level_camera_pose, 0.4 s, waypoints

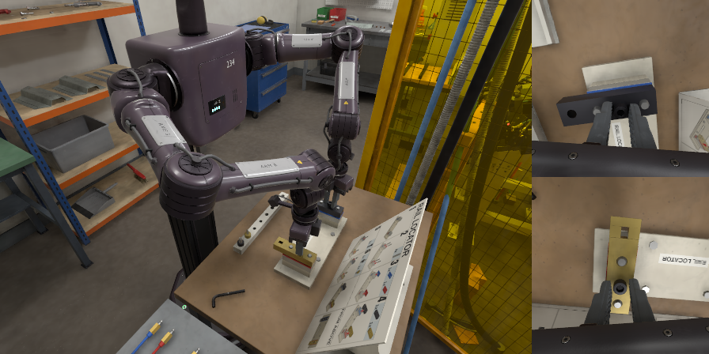R 99 666 539, 0 100 1, 36 -1 93, 21. L 215 666 730, 0 100 0, 70 0 -71, 20. Base. Camera 772, 0 61 79, 100 0 0
R525666385500600501536499593021 L554667433500600500570500429020 B500500500

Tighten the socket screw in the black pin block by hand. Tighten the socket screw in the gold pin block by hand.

R525667385500600500456500590021 L554667433500600500600500504020
